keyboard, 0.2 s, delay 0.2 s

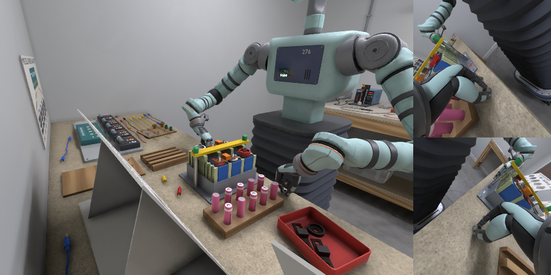R 4 364 816, 0 100 0, 55 0 -83, 1, tips 13 29 104, 13 49 105, 5 37 58. L 247 364 535, 0 100 0, 52 0 -85, 1, tips 13 -31 104, 15 -51 105, 6 -37 59. Base. Camera 378, 1 34 94, 100 -2 0

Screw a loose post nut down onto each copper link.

R> a1 r7 x1 L> a1 r7 x1
